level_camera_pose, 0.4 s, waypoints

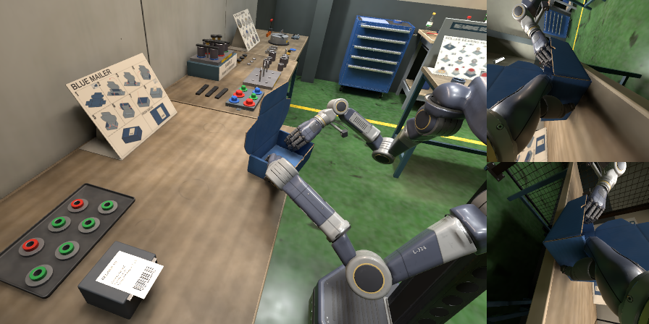R 258 610 925, -54 82 19, -50 -13 -86, 8, tips 18 43 124, 20 64 124, 4 68 124, -12 66 121, -28 84 109. L 130 605 716, -41 80 44, -59 14 -79, 7, tips 18 -44 124, 21 -64 124, 4 -67 124, -13 -66 121, -27 -68 109. Base. Camera 1481, 5 61 79, 100 -8 0
R564653481446582519450487414008t500500500i500500500m500500500r500500500l500500500 L533651429459580544441514421007t500500500i500500500m500500500r500500500l500500500 B500500500

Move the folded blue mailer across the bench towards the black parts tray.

R563653480442580519453486413000t499516494i500499500r500499499 L533652430460580545440514421000t502485494i500502499r500501500l500501500
